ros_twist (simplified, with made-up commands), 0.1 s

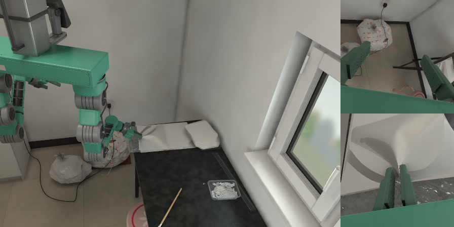R 404 -370 21, 30 -76 -57, -93 -37 0, 12. L 452 264 283, 66 -34 -67, -7 -92 39, 104. Base. Camera -948 -721 1264, 80 10 -59, 18 -98 8

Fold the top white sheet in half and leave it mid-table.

right_twist: {linear: {x: 0.007, y: -0.002, z: -0.011}, angular: {x: 0.00, y: 0.00, z: 0.00}}
right_gripper: {position: 0.006}
left_twist: {linear: {x: 0.000, y: 0.000, z: 0.000}, angular: {x: 0.00, y: 0.00, z: 0.00}}
left_gripper: {position: 0.104}
cmd_vel: {linear: {x: 0.000, y: 0.000}, angular: {z: 0.00}}
